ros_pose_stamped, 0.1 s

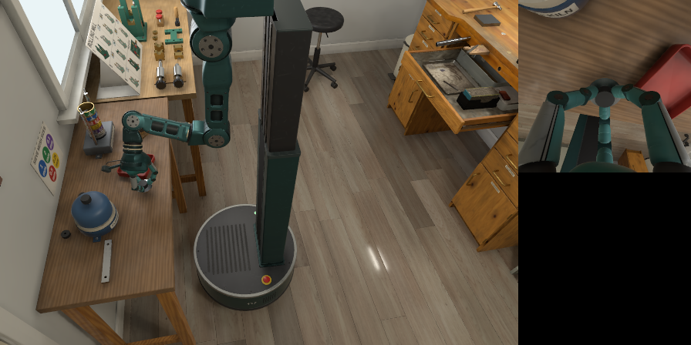R 364 53 46, 0 0 -100, -23 -97 0, 24, tips 0 -20 152, 18 10 152, -17 10 152. Base. Camera 83 871 1048, -10 -63 -77, -99 13 2
pose: {position: {x: 0.3644, y: 0.0534, z: 0.0459}, orientation: {x: -0.993, y: 0.116, z: -0.002, w: 0.001}}
gripper: {position: 0.0243}
thumb: {thumb_x: 0.0000, thumb_y: -0.0205, thumb_z: 0.1521}
index: {index_x: 0.0181, index_y: 0.0105, index_z: 0.1520}
middle: {middle_x: -0.0173, middle_y: 0.0100, middle_z: 0.1520}
base: {forward: 0.0000, left: 0.0000, turn_left: 0.000}

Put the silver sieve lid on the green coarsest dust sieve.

pose: {position: {x: 0.3766, y: 0.0338, z: 0.0789}, orientation: {x: -0.990, y: 0.141, z: -0.007, w: 0.003}}
gripper: {position: 0.0096}
thumb: {thumb_x: 0.0000, thumb_y: -0.0088, thumb_z: 0.1470}
index: {index_x: 0.0024, index_y: 0.0014, index_z: 0.1440}
middle: {middle_x: -0.0021, middle_y: 0.0014, middle_z: 0.1441}
base: {forward: 0.0000, left: 0.0000, turn_left: -0.001}
